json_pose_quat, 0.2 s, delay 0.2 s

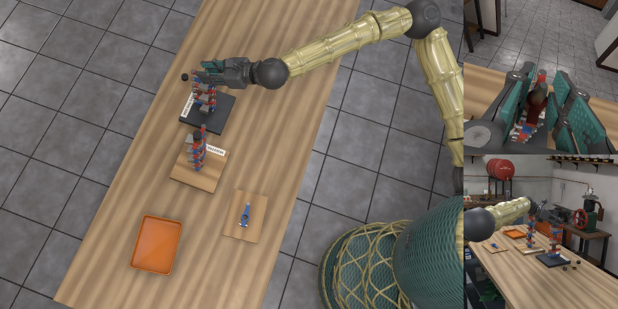R 968 -218 248, 87 -1 -50, -1 -100 0, 26. Camera 689 436 1364, 9 -36 -93, -94 -35 4
{"arm": {"position": [0.968, -0.218, 0.248], "rotation": [0.004, 0.865, -0.004, 0.502], "gripper": 0.026}}

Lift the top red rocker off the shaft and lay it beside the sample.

{"arm": {"position": [0.967, -0.219, 0.300], "rotation": [0.006, 0.865, -0.003, 0.502], "gripper": 0.000}}
